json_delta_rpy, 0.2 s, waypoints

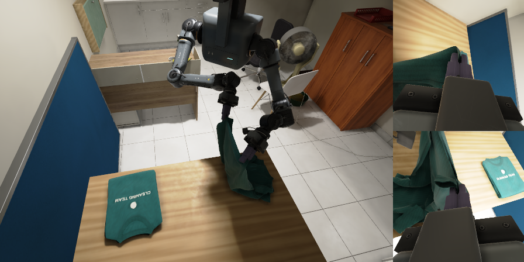R 458 220 1165, 80 25 -54, 49 -80 35, 4. L 649 400 1164, 91 -14 -40, 21 -67 71, 5. Base. Camera 1129 453 1838, -57 -34 -75, -52 85 1

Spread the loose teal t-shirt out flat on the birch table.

{"right": {"position": {"x": 13.2, "y": -13.5, "z": -19.0}, "rotation": {"roll": 0.4, "pitch": -2.3, "yaw": 0.4}, "grip": 0.00}, "left": {"position": {"x": 13.2, "y": -14.9, "z": -19.7}, "rotation": {"roll": -0.6, "pitch": -1.7, "yaw": -0.3}, "grip": 0.00}, "base": {"forward": -0.1, "left": 0.0, "turn_left": 0.0}}
